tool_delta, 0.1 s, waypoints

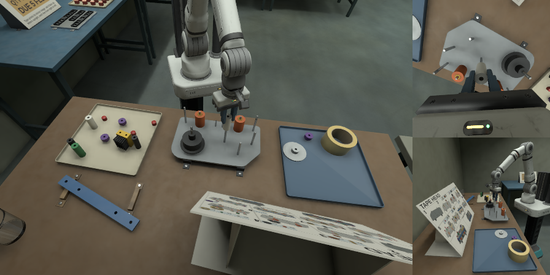R 86 544 503, 0 100 0, -92 0 -38, 25. Base. Camera 721, 1 79 61, 100 -2 0

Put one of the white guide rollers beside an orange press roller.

R500500509500500499475 B499500500
